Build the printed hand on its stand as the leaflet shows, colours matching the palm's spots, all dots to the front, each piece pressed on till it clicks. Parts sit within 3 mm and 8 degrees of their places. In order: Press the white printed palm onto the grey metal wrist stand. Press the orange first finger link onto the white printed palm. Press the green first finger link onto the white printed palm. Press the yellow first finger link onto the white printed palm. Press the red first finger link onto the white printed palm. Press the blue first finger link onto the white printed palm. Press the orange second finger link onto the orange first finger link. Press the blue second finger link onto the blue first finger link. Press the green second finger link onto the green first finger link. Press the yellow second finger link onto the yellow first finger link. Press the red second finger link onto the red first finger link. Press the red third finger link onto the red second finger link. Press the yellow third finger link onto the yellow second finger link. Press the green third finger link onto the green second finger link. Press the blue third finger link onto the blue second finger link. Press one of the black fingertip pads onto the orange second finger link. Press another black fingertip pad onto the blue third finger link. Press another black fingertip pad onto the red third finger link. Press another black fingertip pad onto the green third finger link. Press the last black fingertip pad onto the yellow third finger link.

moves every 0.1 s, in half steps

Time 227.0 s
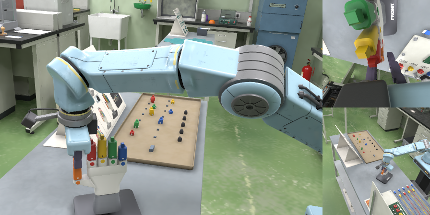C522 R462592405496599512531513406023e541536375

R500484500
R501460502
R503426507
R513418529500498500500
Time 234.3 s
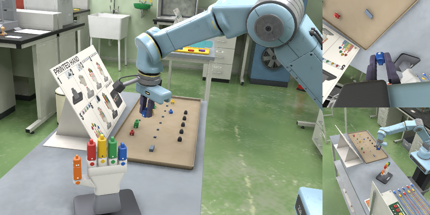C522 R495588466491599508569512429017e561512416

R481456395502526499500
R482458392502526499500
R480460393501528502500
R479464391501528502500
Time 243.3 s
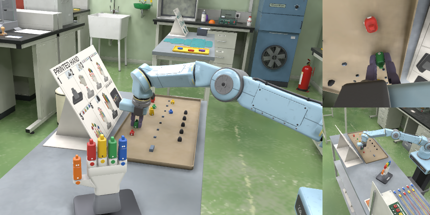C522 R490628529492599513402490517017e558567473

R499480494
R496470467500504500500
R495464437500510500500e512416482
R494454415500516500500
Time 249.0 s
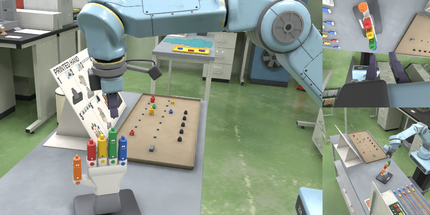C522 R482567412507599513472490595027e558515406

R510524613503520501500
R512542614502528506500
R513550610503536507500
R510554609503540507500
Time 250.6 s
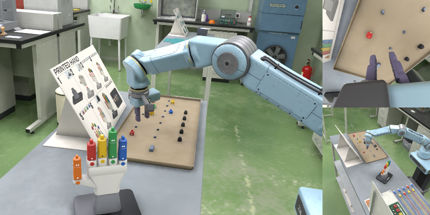C522 R492613510504599515581488557027e553542453

R510528594503534507500
R507514567502522506500
R502504536501512502500
R501500513500506500500
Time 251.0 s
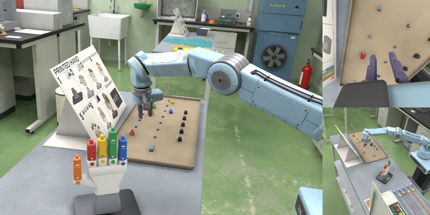C522 R493616522504599515589490544027e553556463

R501500502
hold
hold
B501497500
B501486500
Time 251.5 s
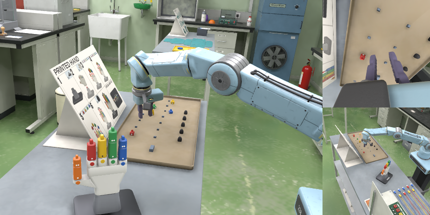C522 R493616523504599515590490543027e553556463

B500471500
B501457500
B501449500
B501447500
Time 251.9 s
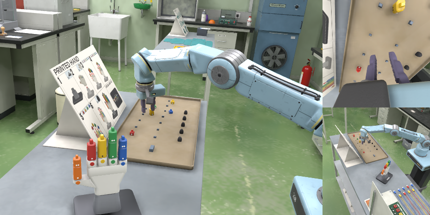C522 R495616540504599515590490543027e556556480

B501451500
B501459500
B501472500
B500488500
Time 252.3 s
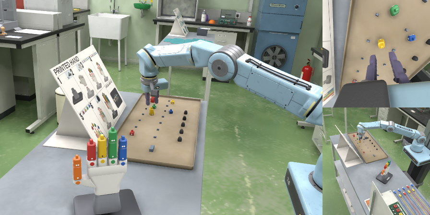C522 R499616558504599515590490543027e559556498

hold
hold
hold
hold
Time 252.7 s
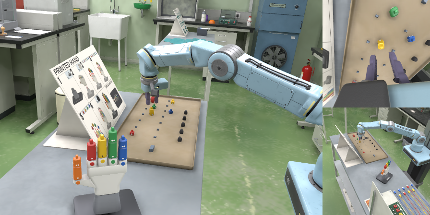C522 R498616558504599515590490543027e559556498

hold
R502528506
R505554511500502500500
R505562511
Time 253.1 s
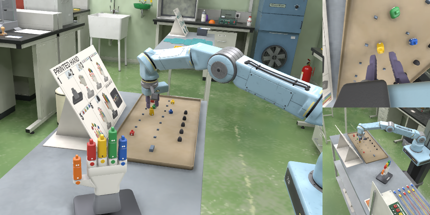C522 R499622559504599515590490543027e558559500

R503546507
R504526505
R504510505
hold
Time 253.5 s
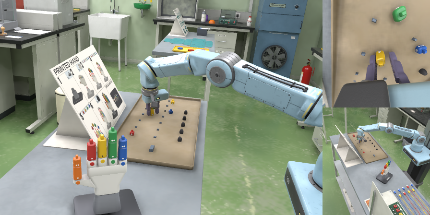C522 R500628560504599515590490543027e558562501

R501500502500500500473
R501500502
hold
hold
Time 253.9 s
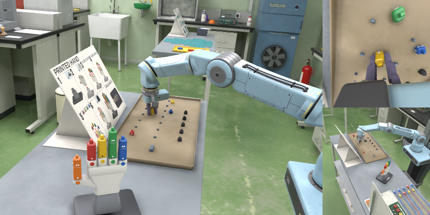C522 R500628561504599515590490543017e558562501

hold
hold
R500498500
R500490500
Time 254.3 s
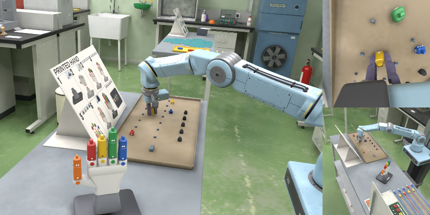C522 R500628561504599515590490543017e558562501

R499482494
R493472464500496500500
R490464430500490500500
R486458406498484501500
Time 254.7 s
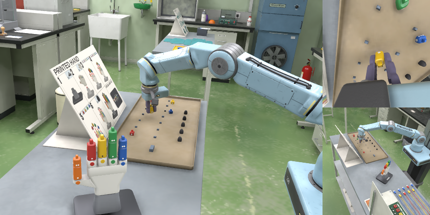C522 R499623553503599515588490546017e558552495

R484456398497478499500
R484454393497474499500
R484452392497472499500
R485452395497472499500
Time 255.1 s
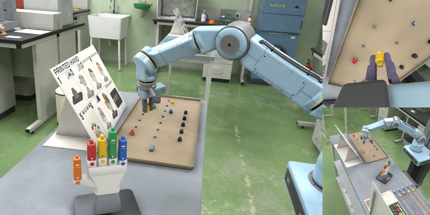C522 R495612530500599514578491562017e559534481

R483454396497472499500
R483454396497472499500
R483454396497470499500
R484452393498470501500
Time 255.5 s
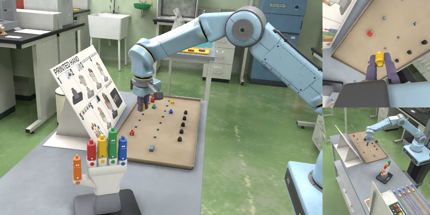C522 R492602507498599512562492578017e562523469

R484452393498470501500
R483454396498470501500
R483454396500470500500
R484454393500470500500
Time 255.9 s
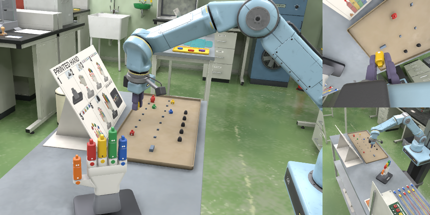C522 R488592483495599511543493590017e565515459

R484456392498470501500
R483458394498470501500
R484458393501470502500
R484460392501468502500
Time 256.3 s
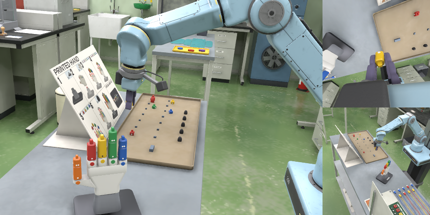C522 R485582459492599509521493597017e567512449

R483460390500468500500
R483464394501470502500
R483466390501470502500
R485468389501470502500
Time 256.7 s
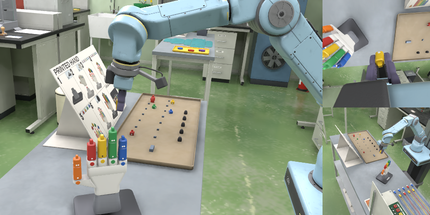C522 R481574435489599507497492600017e566512439

R483474390501470502500
R484480392501470502500
R485484400501474502500
R490492426501480502500
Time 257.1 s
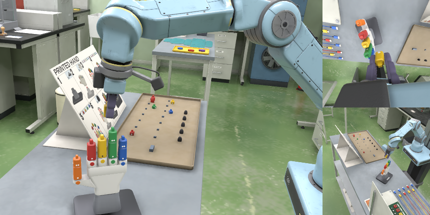C522 R478569412486599506476491597017e563517428

R493498453501488502500
R496500480
R498500494500498500500
R500500500
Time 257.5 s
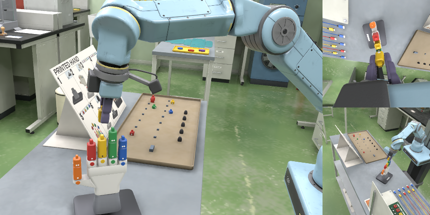C522 R476568405485599505470490595017e562520425

hold
R501504502
R500526500497500499500
R498548501495500498500
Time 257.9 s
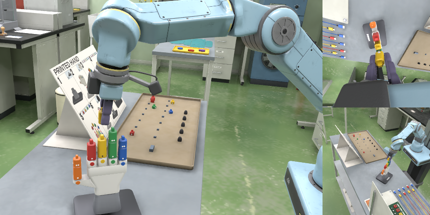C522 R477571405485599505470491595017e562520425

R498540501
R500518500
R502506499
R500508500
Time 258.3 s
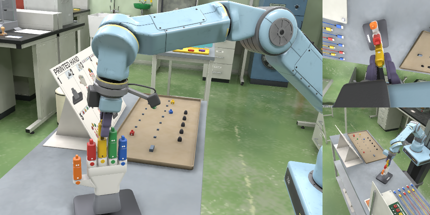C522 R476577405486599503470493595017e561521426

R500516500
R500522500
R500522500
R500524500
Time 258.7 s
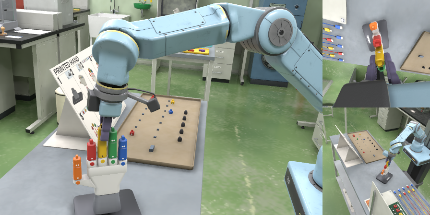C522 R476579405485599503470493595017e561521426

hold
R500522500
R500510500
R500496500
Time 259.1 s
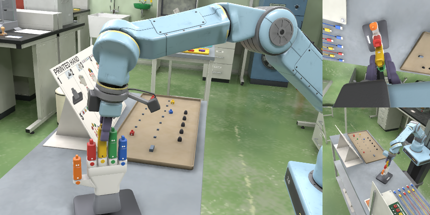C522 R476579405485599503470493595017e561521426

R500492500
hold
hold
R502492499500500500510
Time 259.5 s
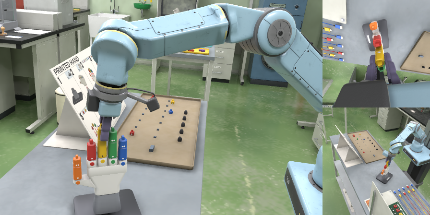C522 R476579405486599503470493595017e561521426

hold
hold
hold
hold
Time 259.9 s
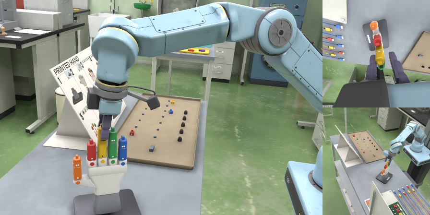C522 R476578405486599503470493595027e561521426

R502500499
R503496497
R503488497
R502476499
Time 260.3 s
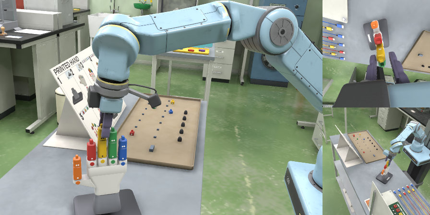C522 R477576404486599503470493595027e561520426

R502446506
R505424517
R508448558500502500500
R509490596499504498500
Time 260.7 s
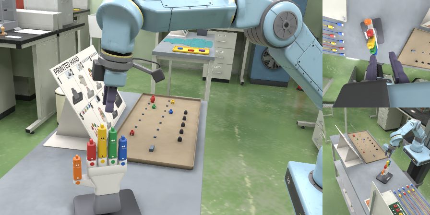C522 R478564413486599503471493595027e564517428

R510522613497508499500
R512536613496512500500e515476570
R512544608495514498500
R512548608495516498500
